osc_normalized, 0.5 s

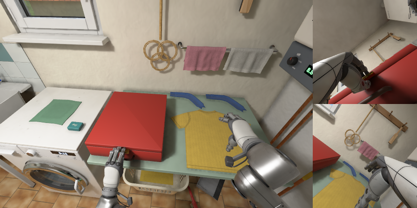R 530 -231 242, 50 3 -87, 86 5 50, 104, tips 9 -10 133, 25 112 135, 7 113 135, -11 113 131. L 493 206 92, 99 0 -10, -10 0 -99, 14, tips 16 -35 134, 25 -65 135, 6 -65 135, -11 -64 132. Base. Head 6 40. Camera 137 7 708, 76 8 -64, 10 -99 0

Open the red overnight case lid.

[0.000, 0.000, 0.000, 0.000, 0.000, 0.000, -1.00, 0.000, 0.000, 0.000, 0.000, 0.000, 0.000, 0.000, 0.000, 0.000, 0.000, 0.000, 0.000, 0.002, 0.002, 0.004, 0.000, 0.000, 0.000, 0.89, 0.011, -0.030, 0.007, 0.001, 0.002, 0.002, 0.006, 0.016, 0.002, 0.000, 0.004, 0.001, 0.000, 0.000, 0.000, 0.000, 0.000]
